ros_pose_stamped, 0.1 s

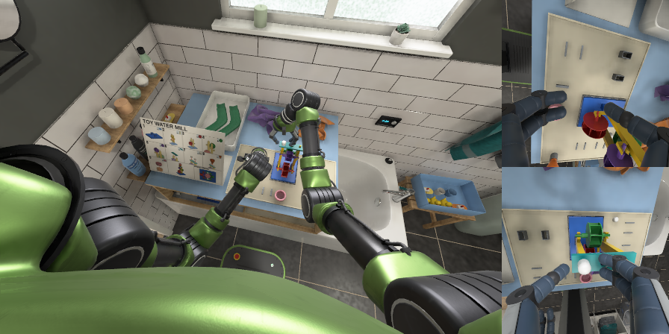R 620 -25 245, 1 -15 -99, 10 -98 15, 42, tips 0 -32 145, 12 27 146, -12 27 147. L 498 71 175, 17 3 -98, 98 9 18, 48, tips 0 33 130, 12 -32 131, -12 -32 131. Base. Camera 97 14 928, 47 10 -88, 21 -98 0
right_pose: {position: {x: 0.6201, y: -0.0246, z: 0.2445}, orientation: {x: 0.996, y: 0.048, z: 0.002, w: 0.078}}
right_gripper: {position: 0.0422}
right_thumb: {thumb_x: 0.0000, thumb_y: -0.0320, thumb_z: 0.1450}
right_index: {index_x: 0.0115, index_y: 0.0272, index_z: 0.1465}
right_middle: {middle_x: -0.0115, middle_y: 0.0274, middle_z: 0.1466}
left_pose: {position: {x: 0.4985, y: 0.0710, z: 0.1751}, orientation: {x: 0.670, y: 0.737, z: 0.070, w: 0.054}}
left_gripper: {position: 0.0476}
left_thumb: {thumb_x: 0.0000, thumb_y: 0.0328, thumb_z: 0.1295}
left_index: {index_x: 0.0115, index_y: -0.0319, index_z: 0.1310}
left_middle: {middle_x: -0.0115, middle_y: -0.0319, middle_z: 0.1306}
base: {forward: 0.0000, left: 0.0000, turn_left: 0.000}

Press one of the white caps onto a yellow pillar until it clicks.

right_pose: {position: {x: 0.6399, y: -0.0285, z: 0.2577}, orientation: {x: 0.996, y: 0.035, z: 0.005, w: 0.077}}
right_gripper: {position: 0.0522}
right_thumb: {thumb_x: 0.0000, thumb_y: -0.0370, thumb_z: 0.1450}
right_index: {index_x: 0.0115, index_y: 0.0292, index_z: 0.1465}
right_middle: {middle_x: -0.0115, middle_y: 0.0294, middle_z: 0.1466}
left_pose: {position: {x: 0.4985, y: 0.0711, z: 0.1751}, orientation: {x: 0.670, y: 0.737, z: 0.070, w: 0.054}}
left_gripper: {position: 0.0474}
left_thumb: {thumb_x: 0.0000, thumb_y: 0.0326, thumb_z: 0.1300}
left_index: {index_x: 0.0115, index_y: -0.0317, index_z: 0.1311}
left_middle: {middle_x: -0.0115, middle_y: -0.0318, middle_z: 0.1307}
base: {forward: 0.0000, left: 0.0001, turn_left: 0.000}
